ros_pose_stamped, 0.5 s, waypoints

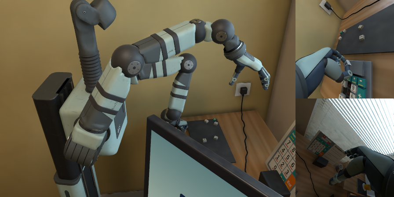R 563 14 564, 0 0 -100, 100 0 0, 81, tips 13 -10 103, 18 89 104, 3 90 105, -11 90 102. L 339 333 50, 1 -2 -100, -49 -87 1, 6, tips 14 -26 90, 15 -51 91, 5 -38 53, -8 -36 47. Base. Camera 402 -822 1065, -16 81 -56, 99 16 -6
right_pose: {position: {x: 0.5626, y: 0.0145, z: 0.5643}, orientation: {x: 0.707, y: 0.707, z: -0.002, w: 0.000}}
right_gripper: {position: 0.0806}
right_thumb: {thumb_x: 0.0125, thumb_y: -0.0103, thumb_z: 0.1033}
right_index: {index_x: 0.0178, index_y: 0.0890, index_z: 0.1043}
right_middle: {middle_x: 0.0033, middle_y: 0.0896, middle_z: 0.1053}
right_ring: {ring_x: -0.0106, ring_y: 0.0899, ring_z: 0.1022}
left_pose: {position: {x: 0.3385, y: 0.3331, z: 0.0495}, orientation: {x: 0.967, y: -0.254, z: 0.009, w: 0.006}}
left_gripper: {position: 0.0060}
left_thumb: {thumb_x: 0.0140, thumb_y: -0.0259, thumb_z: 0.0901}
left_index: {index_x: 0.0150, index_y: -0.0512, index_z: 0.0911}
left_middle: {middle_x: 0.0053, middle_y: -0.0379, middle_z: 0.0529}
left_ring: {ring_x: -0.0083, ring_y: -0.0356, ring_z: 0.0473}
base: {forward: 0.0000, left: 0.0000, turn_left: 0.000}

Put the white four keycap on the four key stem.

right_pose: {position: {x: 0.5622, y: 0.0149, z: 0.5645}, orientation: {x: 0.707, y: 0.707, z: -0.002, w: 0.000}}
left_pose: {position: {x: 0.2694, y: 0.3363, z: 0.0427}, orientation: {x: 0.996, y: 0.094, z: 0.008, w: 0.002}}
left_gripper: {position: 0.0000}
left_thumb: {thumb_x: 0.0148, thumb_y: -0.0325, thumb_z: 0.0872}
left_index: {index_x: 0.0159, index_y: -0.0460, index_z: 0.0890}
left_ring: {ring_x: -0.0083, ring_y: -0.0348, ring_z: 0.0479}
